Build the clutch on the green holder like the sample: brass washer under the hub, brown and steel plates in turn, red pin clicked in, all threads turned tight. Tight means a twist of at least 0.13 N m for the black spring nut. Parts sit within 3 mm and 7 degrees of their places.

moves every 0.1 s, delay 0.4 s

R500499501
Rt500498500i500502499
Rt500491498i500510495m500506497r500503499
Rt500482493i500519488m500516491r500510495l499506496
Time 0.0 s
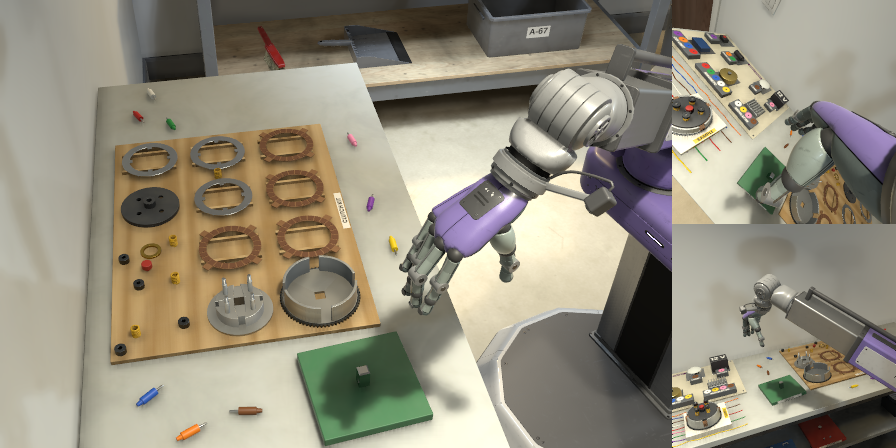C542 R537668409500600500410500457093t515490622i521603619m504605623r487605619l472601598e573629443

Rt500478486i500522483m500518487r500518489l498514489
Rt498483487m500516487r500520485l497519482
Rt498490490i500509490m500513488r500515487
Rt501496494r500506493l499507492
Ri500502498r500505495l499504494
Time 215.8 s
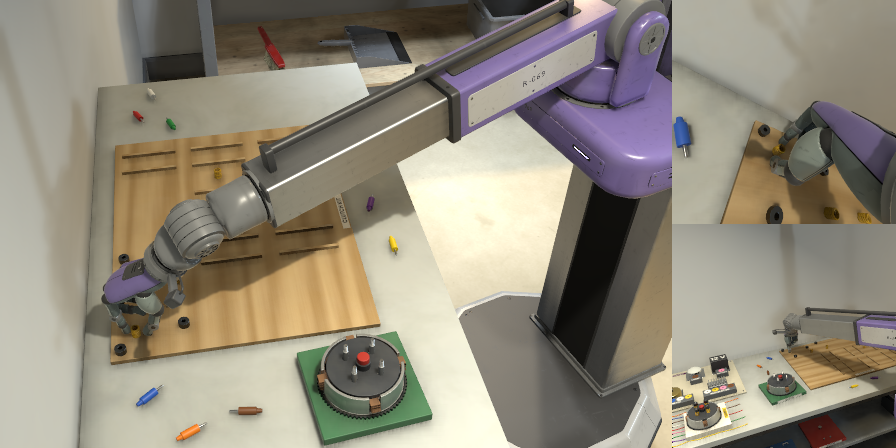C542 R423740457499600500400499508005t515529622i516563622m506536586r492531578l482532570e472686472

Rt500504500i500501500
hold
Rt500504500i500499500
Rt500504500i501496499
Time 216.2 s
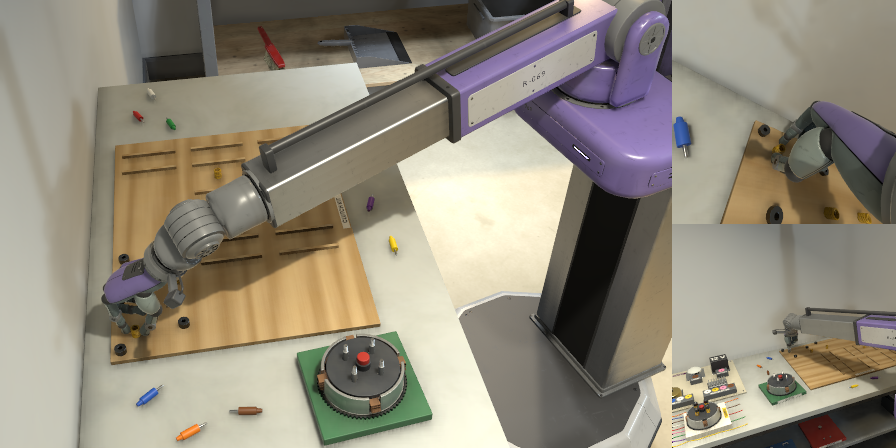C542 R423740457499600500400499508000t515535622i516563622m506536586r492531578l482532570e472686472

Rt500499500i500499500
Rt500504498i500495499m500499499r500500498
Rt501509496i501491498m500498496r500499496l501499497
Rm500498496l501499496
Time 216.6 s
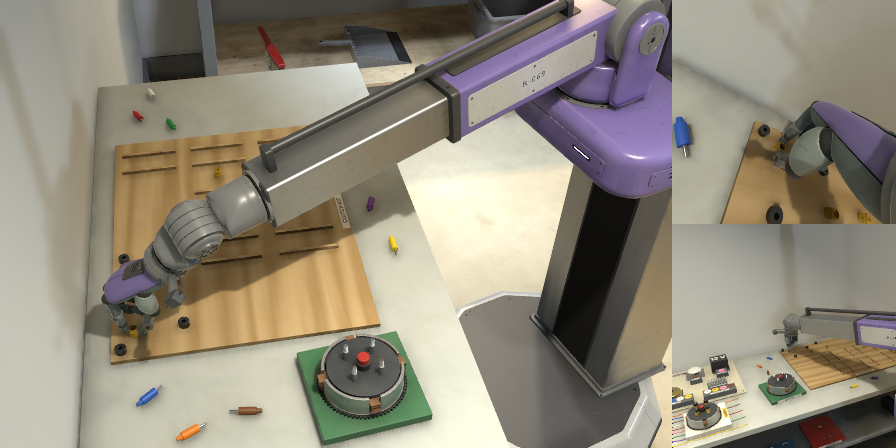C542 R423740457499600500400499508000t515538622i515564623m506536586r492531578l482532570e472686472

Rm500498496r500499496l502499496
Rm500498496r500499496l502500496
Rm500498496r500499496l501500496
Rm501499496r500499496l501499496
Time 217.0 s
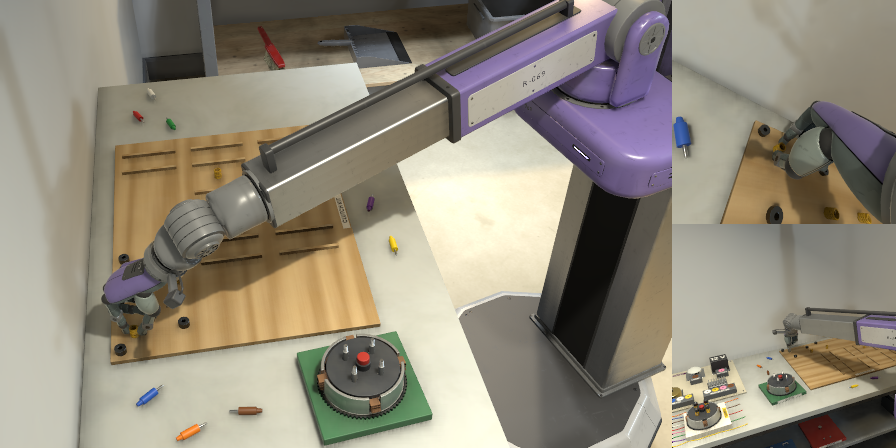C542 R423740457499600500400499508000t515538622i516563622m506535584r492531576l482532568e472686472

Rm501499496r500499496l500499496
R501498501m500499496r500499496l500500497
R500496501m500499496r500499496l500500498
R500493501m500499496r500499496l500501498
R500487501m500499496r500500496
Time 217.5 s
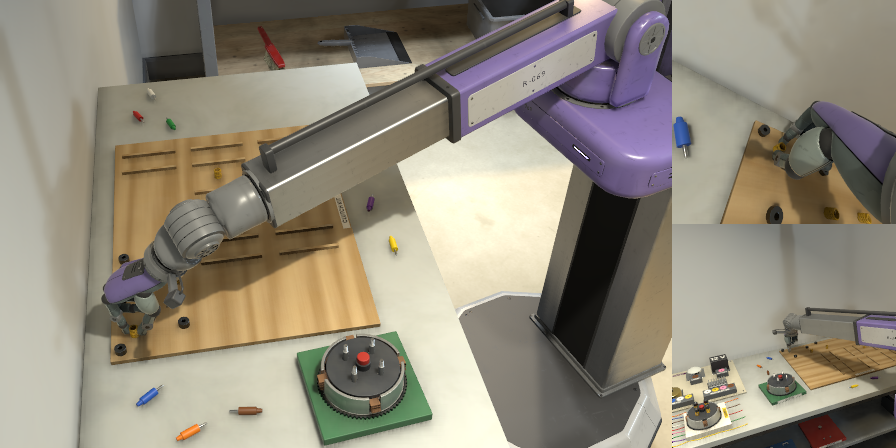C542 R423740457499600500400499508000t515538621i516563622m506533580r492529572l484531562e472686472

R502480501m500499496
R504468500
R508458500m500500497r500500497
R520450497
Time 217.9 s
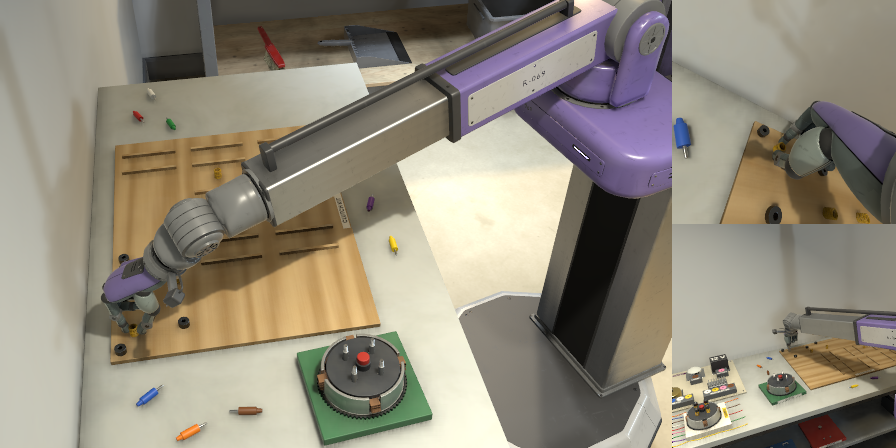C542 R423739457499600500400499508000t515539621i516563622m507532575r492528567l483530558e472685472

R534450495500501500500
R550461491
R561475489500501499500
R568489488500501499500
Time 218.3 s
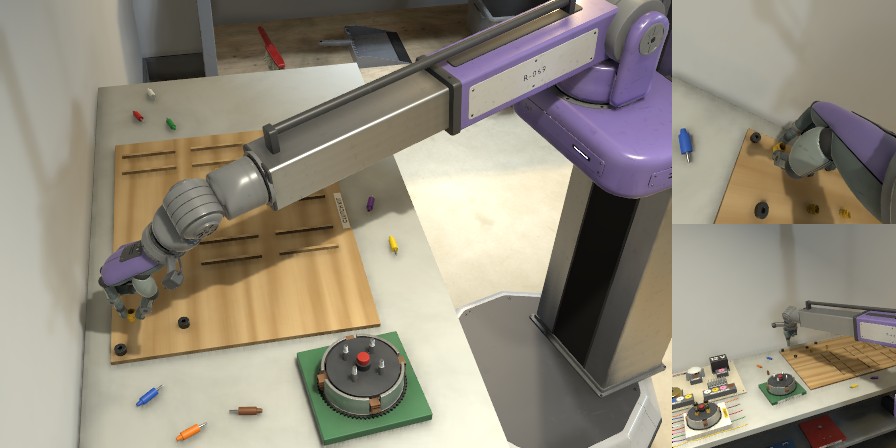C542 R424728457499600500400499508000t515539621i516563622m507532571r492528565l483531557e474675472

R569496488
R570500487500502500500
R570500487
R571500487501502499500
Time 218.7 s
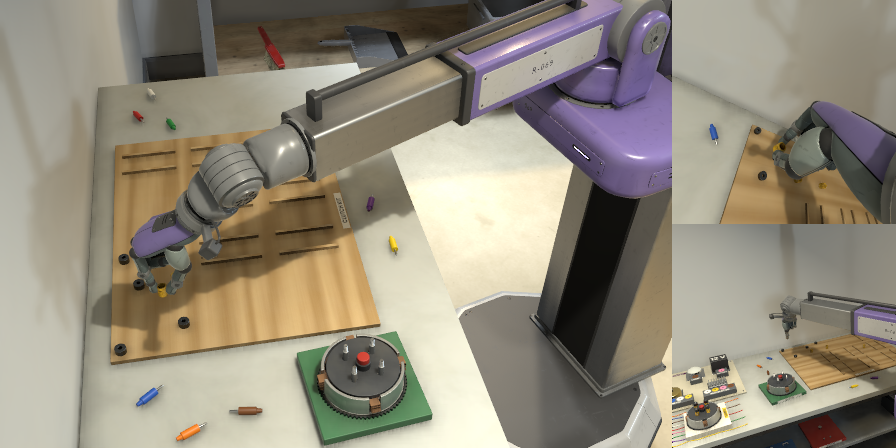C542 R441712453499600499400499509000t515539621i516563622m507532570r492528564l483531557e490662470

R570500488
R570500488500501499500
R569501488
R565505488500501499500
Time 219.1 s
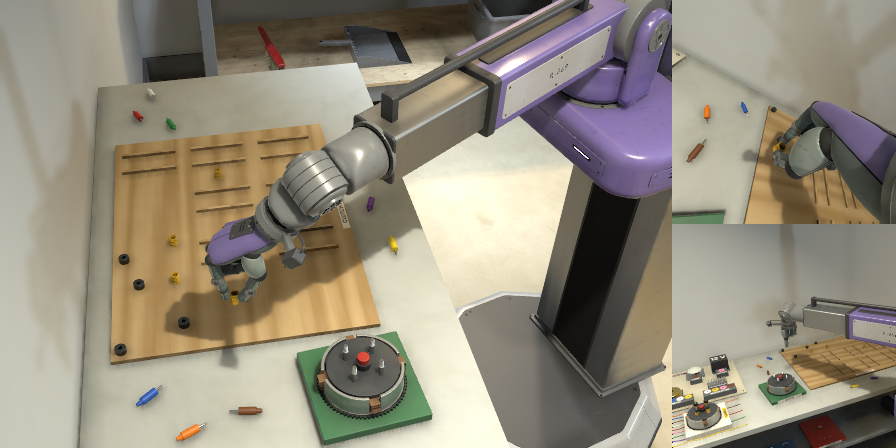C542 R465711448499600499401499511000t515539621i516563622m507532570r492528564l483531557e515661466

R558509489
R541515493
R525517496
R511514499
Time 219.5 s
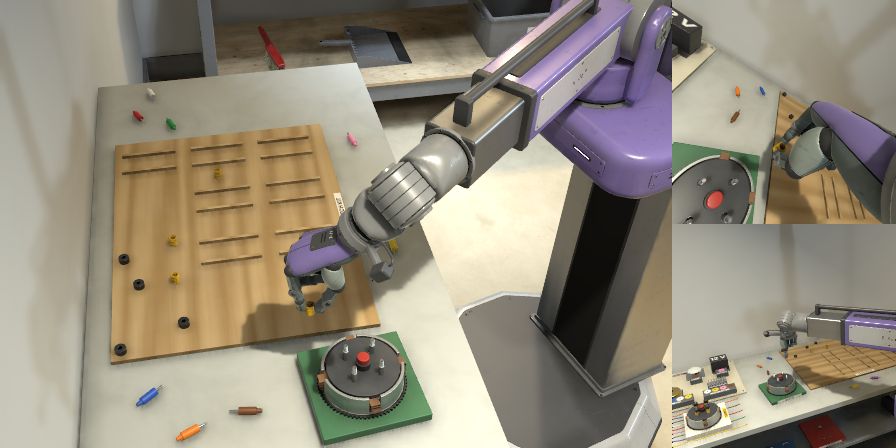C542 R495712443499600500401499512000t515539621i516563622m507532570r492528564l483531557e539661463

R504507500
R501502501
hold
hold
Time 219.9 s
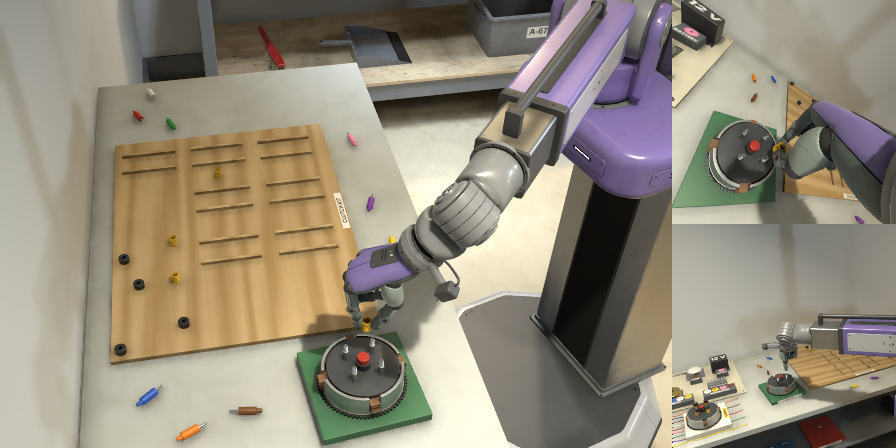C542 R512716439499600500401499513000t515539621i516563622m507532570r492528564l483531557e554665461

hold
hold
hold
hold
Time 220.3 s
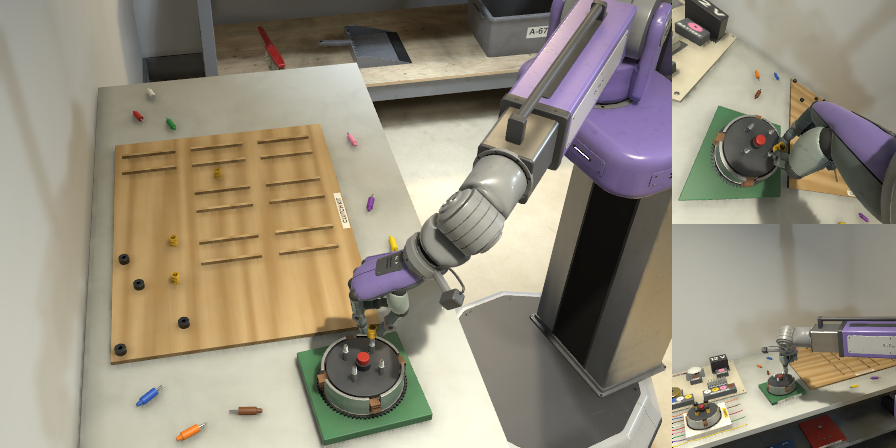C542 R514719439500600500401500513000t515539621i516563622m507532570r492528564l483531557e555667461

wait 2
R501500501
R501502501
R502505501
R501506501
R501506501
R500505501
R500505501
R500505501
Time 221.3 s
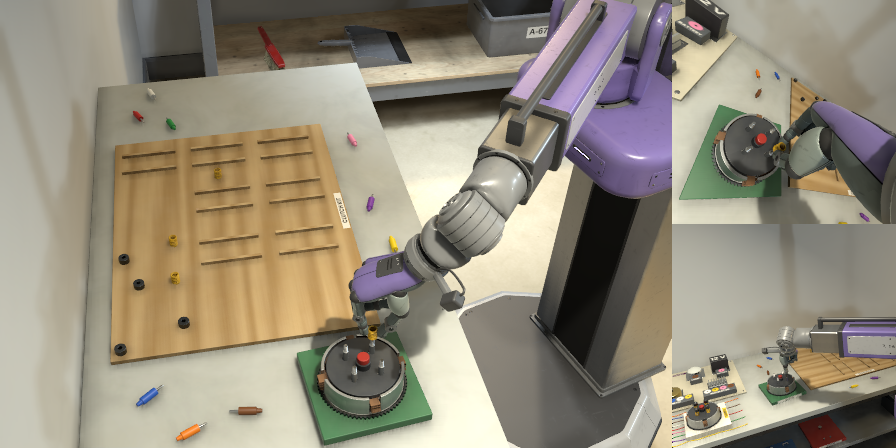C542 R514720439500600500401500513000t515539621i516563622m507532570r492528564l483531557e555668461

R500505501
R500505501
R500506501
R500506501
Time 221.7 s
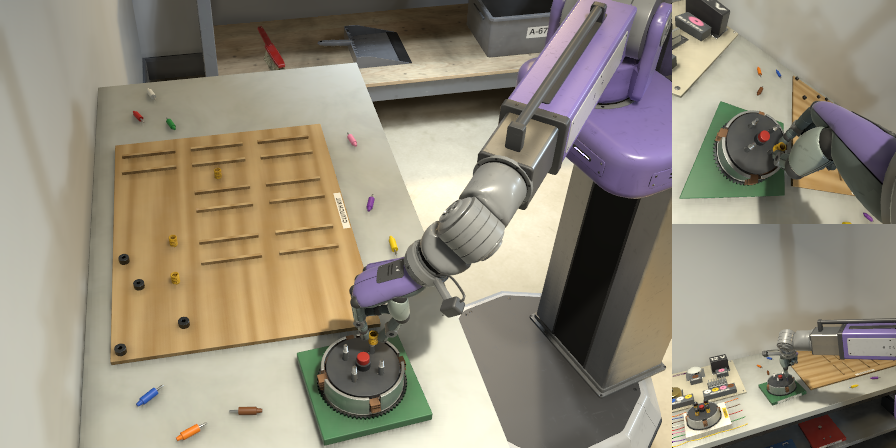C542 R514722439500600500401500513000t515539621i516563622m507532570r492528564l483531557e555670461

R500506501
R500505501
R500505501
R500505501
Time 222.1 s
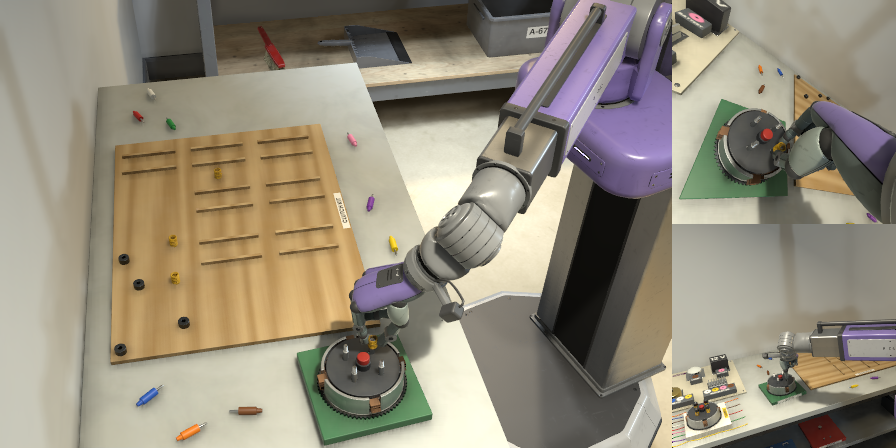C542 R514725439500600500401500513000t515539621i516563622m507532570r492528564l483531557e555672460

hold
R501501501
R500499501
Rt502507497l501500500
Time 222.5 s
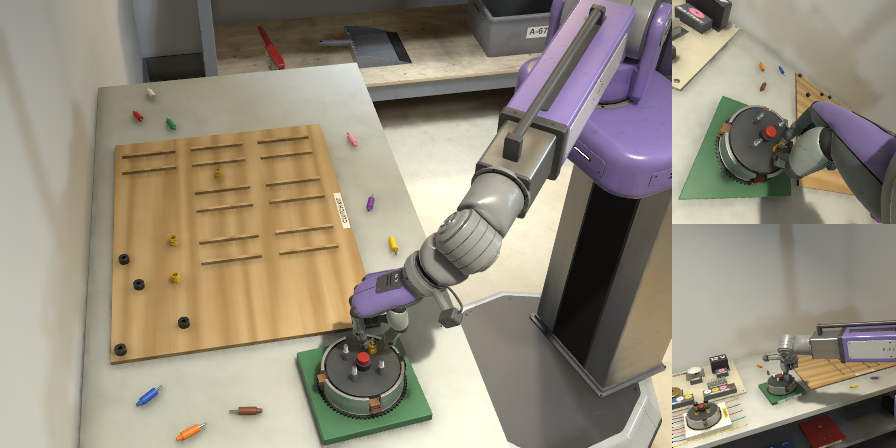C542 R514727439500600500401500513000t515539621i516563622m507532570r492528564l483531557e555674460

hold
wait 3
Rt501504498i500496499
Rt500501500i500499500r500500499
Rt500499500i500501500r500500501
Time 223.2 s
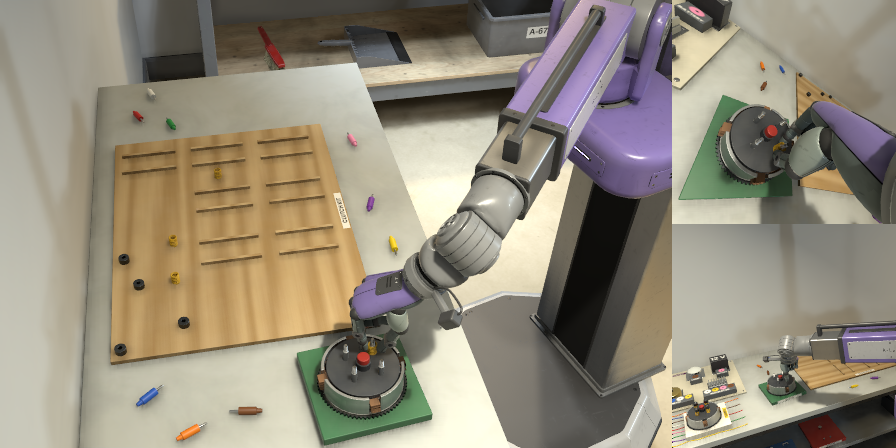C542 R514728439500600500401500513000t515538621i516563622m507532570r492528564l483531556e555675460

Rr499500500
Rt500499500i500501500r500500499
Rt500499500r500500499
Rt500496500i500504500
Ri500503500
Rt500494500i500504500m500500505r500500503l500500502
Rt500493501i500503500m500502510r499501506l499500508
Rm500502508l500500506
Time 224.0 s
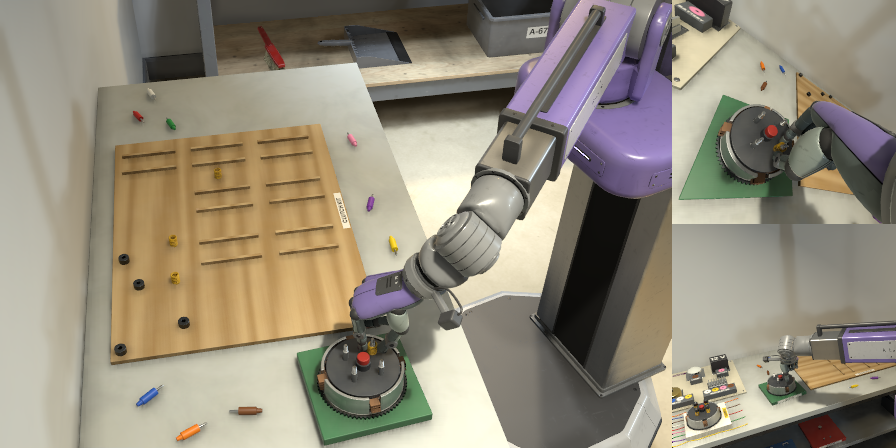C542 R514728439500600500401500513000t515537621i516565623m507532570r492528565l483531556e555675460

Rt500496500r499502508l499501509
Ri499500500m500501503l500501505
Ri499499500m499501503r500502505l500501504
Rt500499500m499501503r500501503l500501502
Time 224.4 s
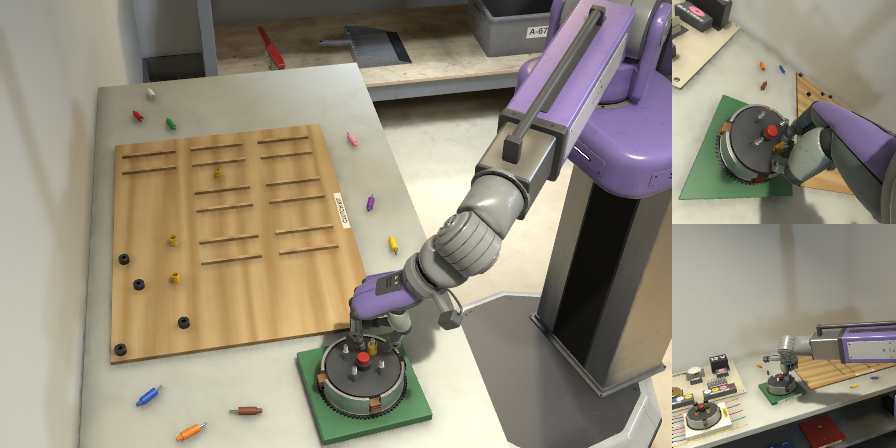C542 R514728439500600500401500513003t515532621i516568623m507532573r493528566l483531558e555675460

Ri500499500m500501503l500501502
R501495501m500501503l500500503
R501487501m500501503l500500503
R496478504m500501503l500500502
